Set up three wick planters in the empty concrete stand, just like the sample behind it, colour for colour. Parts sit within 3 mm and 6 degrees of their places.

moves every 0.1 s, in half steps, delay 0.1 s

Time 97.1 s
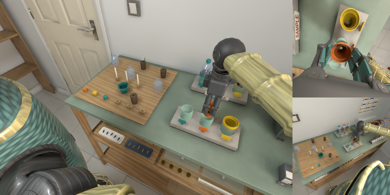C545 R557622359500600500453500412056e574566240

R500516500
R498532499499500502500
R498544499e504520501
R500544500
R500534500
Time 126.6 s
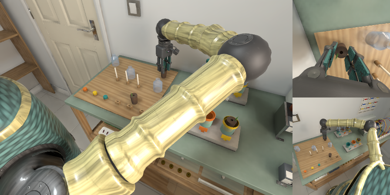C545 R519636449500600500421500439034e555556338

R525468441500518500500
R525476437499530502500
R526480440499534502500
R525484441500536500500e522490442
R525484444498538499500
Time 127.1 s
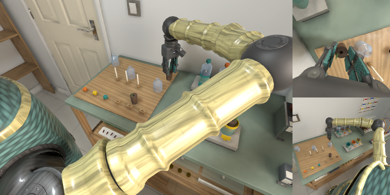C545 R525629433500600500410500457034e562550322

R526486443497538500500
R526484443500536500500
R525484441500536500500
R524482443500538500500
R524484443499538502500
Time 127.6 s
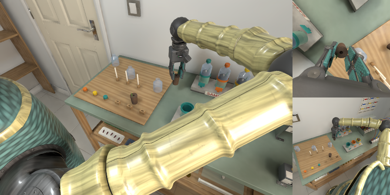C545 R532626419500600501401500487034e566547306

R524484443497536500500
R525484441498536499500
R525484441500536500500
R525484441500536500500
R525484441498538499500
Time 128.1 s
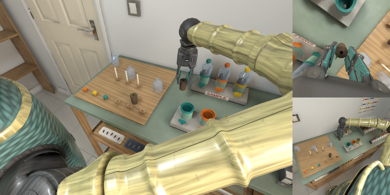C545 R539621402500600501403500525034e569544289

R524484443497538500500e509504440
R522484445499536502500
R525486444500536500500
R526484443500536500500
R525484441498536499500
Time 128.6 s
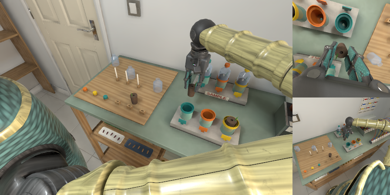C545 R545618388500600501416499554034e571545271

R524486443498536499500
R524488443500538500500
R524490443500538500500
R525492441498534499500
R525500441497528500500
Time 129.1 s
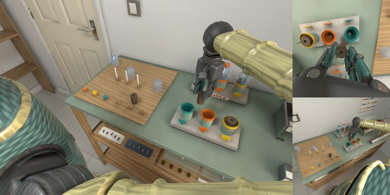C545 R552614371500600501442499581034e571548254

R524502443499522502500
R519504457
R511504474498504499500
R503502490
hold
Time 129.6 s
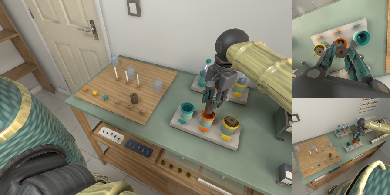C545 R558615359500600500453500588034e570553240

hold
hold
hold
hold
hold
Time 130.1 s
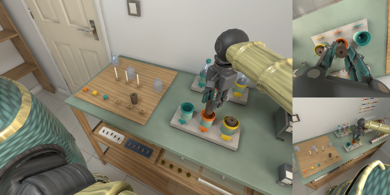C545 R557615359500600500453500588034e570553240

R500508500e503510500
R502520501
R502538501
R500550500501498498500
R498548499
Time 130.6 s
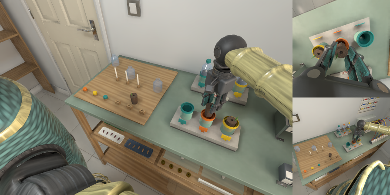C545 R558621359500600500453500588034e571555240

R498540499
R497526500
R499516502
hold
hold
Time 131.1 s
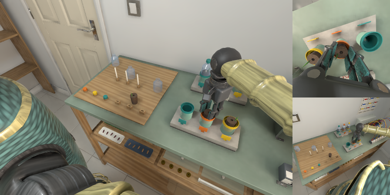C545 R558629359500600500452500588034e572558241

R498500499500500500511
hold
hold
R499500502
R499498502
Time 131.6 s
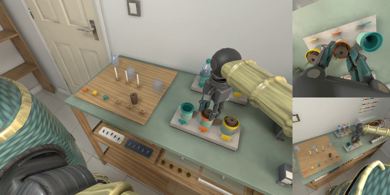C545 R558630359500600500452500588045e572558240

R499490502
R499476502
R497456500
R496438502
R488434506
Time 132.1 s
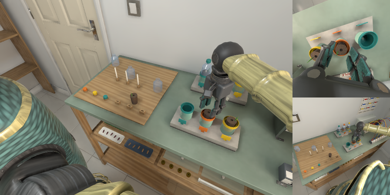C545 R558623359500600501452500588045e571557240

R477442511
R453464521e497474528
R433486531e500472544
R415504540e498466560
R406510546500500500504e497462569
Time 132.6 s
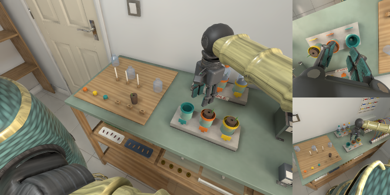C545 R547613364501600500452500588045e570549245

R400514547e494460577
R400514547499500502505e492460583
R400514547e490464586
R402512548502500501500
R400512547
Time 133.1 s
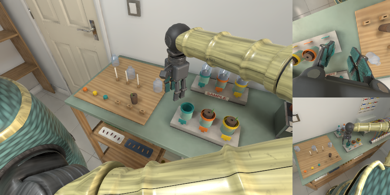C545 R520616377501600499452501588050e568539267

R399512548
R399514548
R400516547502500501503e472476598
R403516546502500501503
R407520544
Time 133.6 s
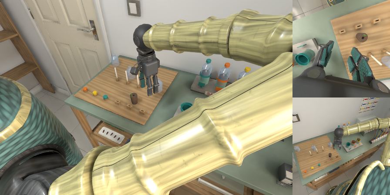C545 R496620388501600500452501588053e561529293

R419526538
R436528531
R459522520
R476514513
R488506506
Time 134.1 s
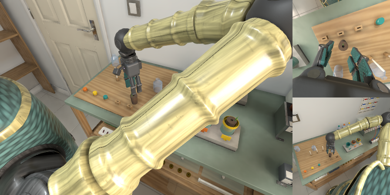C545 R477626397501600499452501588053e552525315

hold
hold
hold
hold
hold
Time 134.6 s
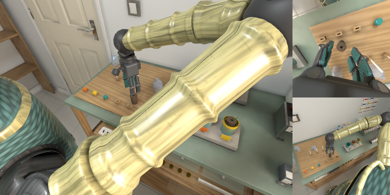C545 R476627398501600500452500588053e551525316

hold
R500506500
R500514500500500503500
R500528503e509520509
R502538501500502500500e506522516
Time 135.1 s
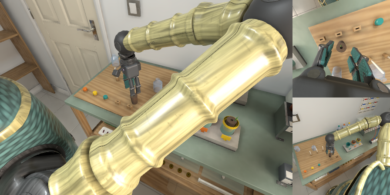C545 R476628398500600500452500588053e552526316

R500540500500502500500
R499534502
R500526500
R500518500
hold
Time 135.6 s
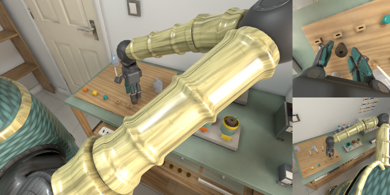C545 R476638398499600500453500588053e553531320

hold
R500498500500500500478
R500500500
hold
hold
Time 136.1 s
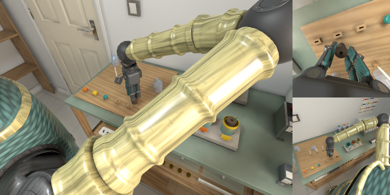C545 R476639398499600500453500588034e553531320

hold
hold
R505492496
R512484494
R527474487500498500500
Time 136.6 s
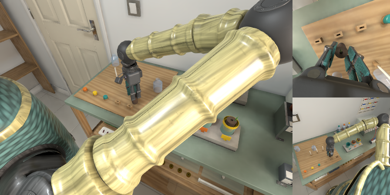C545 R477637398499600500453500588034e553531320

R540468482500494500500
R544470480500482500500
R541476480500470500500
R537482482498464499500
R537484482498464499500
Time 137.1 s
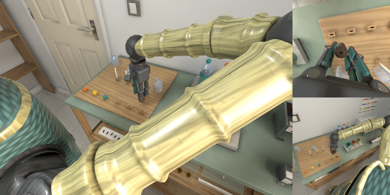C545 R487630393499600501440499580034e559531307

R537484482500464500500e523522457
R536484484500464500500e523524457
R536484484498464499500
R536484484498464499500
R536484484500464500500
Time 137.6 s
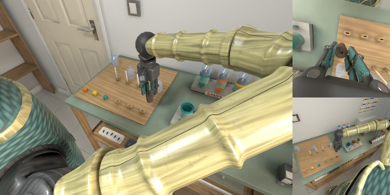C545 R496627389499600500418499558034e564536295

R537484482500464500500
R536484484500464500500
R533484484498464499500
R534484483498464499500
R536482484500464500500
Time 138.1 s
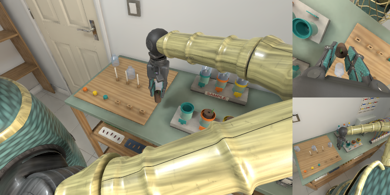C545 R506622384499600500404499527034e568540284

R539484484500464500500
R536484484500464500500
R536484484498464499500e512522467
R536484484498464499500
R536486484498464499500
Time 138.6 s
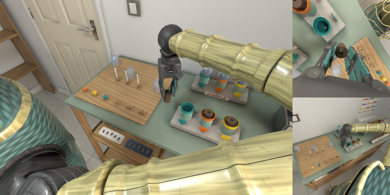C545 R517618379499600500401499489034e571545274

R534486483500464500500
R534486483500464500500
R536488484500464500500
R538494485498464499500
R536498484498466499500
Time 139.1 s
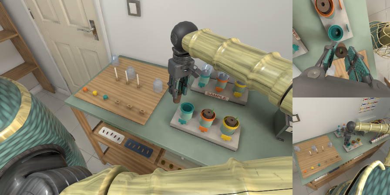C545 R527614375499600500410499457034e573550264

R537500482500468500500
R540502482500472500500
R533506484501484498500
R523506489500494497500
R511502495
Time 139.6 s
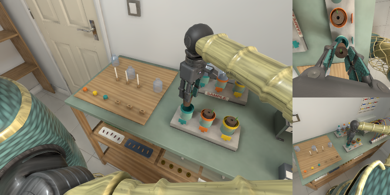C545 R537615370499600500422499437034e573554256

hold
hold
hold
hold
hold
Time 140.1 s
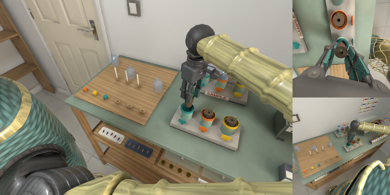C545 R538615370500600500422500437034e573555256

hold
R498508499502498501500
R497520498503498502500
R498538496
R498550499e507526500
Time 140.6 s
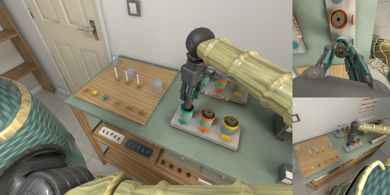C545 R538617370499600501423500436034e574556255

R497550500
R499540502
R500526500
R498516499
hold
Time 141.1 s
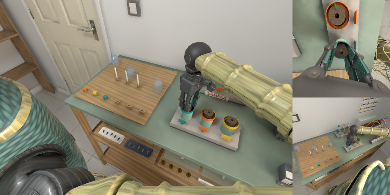C545 R538629369499600501423500436034e575561255

hold
hold
hold
R499500502500500500511
hold
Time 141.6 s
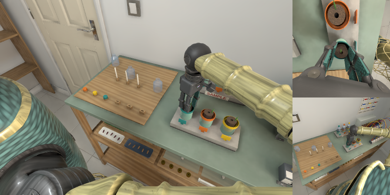C545 R538629369499600501423500436034e575561255

hold
hold
R498494499
R500486500
R500468500
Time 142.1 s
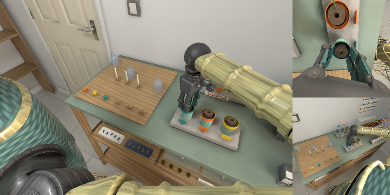C545 R538629369499600501423500436045e575561255

R499448502
R494434505
R486434512
R473448525
R456472540
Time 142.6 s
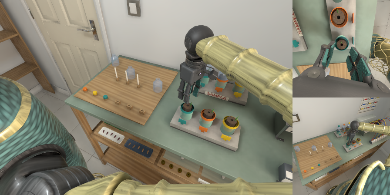C545 R536614371499600501423500436045e574555255

R441490558500500500495e496472578
R430500570
R423506573500500500495
R422506572
R420506573500500500495
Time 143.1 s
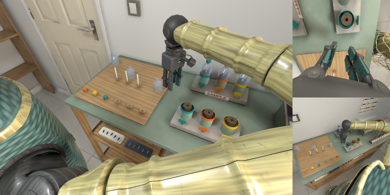C545 R521613386499600501423500436035e571547277

R421506576e473478606
R421508576e470484607
R421508576e465484603
R422508574e462488601
R423514573
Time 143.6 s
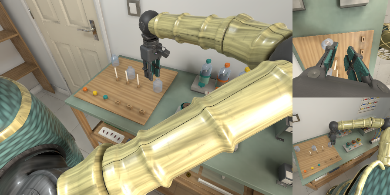C545 R498615408500600500423500436030e564540305

R432520564500500500500
R444526554
R460524538
R475518524
R486510512
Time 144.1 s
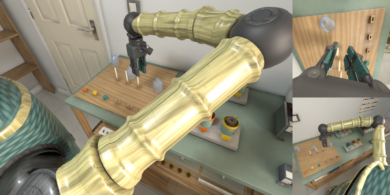C545 R483620422500600499423499436030e554539327

hold
hold
hold
R500500500
hold
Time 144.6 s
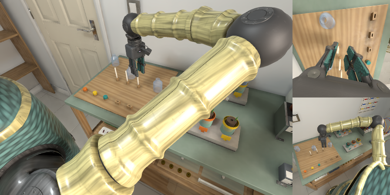C545 R482621423500600500423500436030e553539329

hold
R501506506
R503514510
R503526512501498498500
R502532511
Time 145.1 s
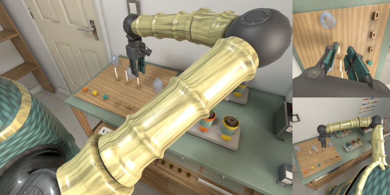C545 R483623425500600500423500436030e553540330

R501528506
R499518502
R498508499
hold
R500500500
